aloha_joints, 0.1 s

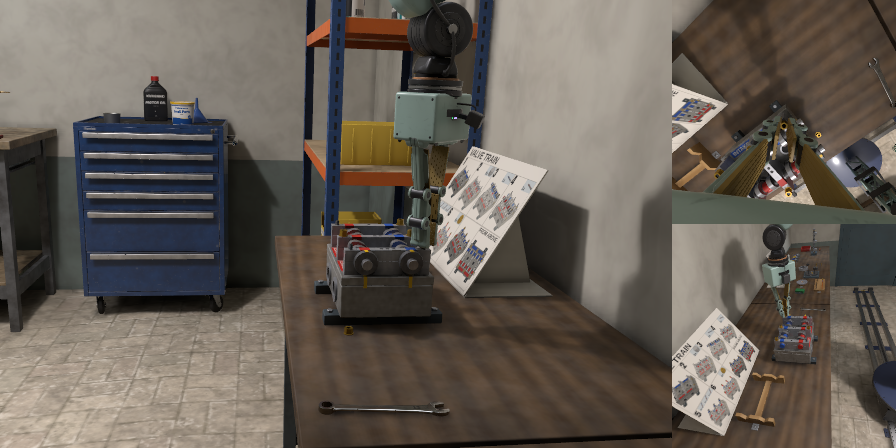R joints 83 50 94 0 37 53, 132 -833 169, 0 0 -100, -69 72 0, 12. Torso joints 224. Base. Camera -879 -543 427, 96 -13 -23, -12 -99 3
[1.449, 0.867, 1.637, 0.003, 0.640, 0.922, 0.07, 0.224, 0.000, 0.000, 0.000]

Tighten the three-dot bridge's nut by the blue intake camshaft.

[1.450, 0.867, 1.638, 0.005, 0.638, 1.287, 0.00, 0.224, 0.000, 0.000, 0.000]
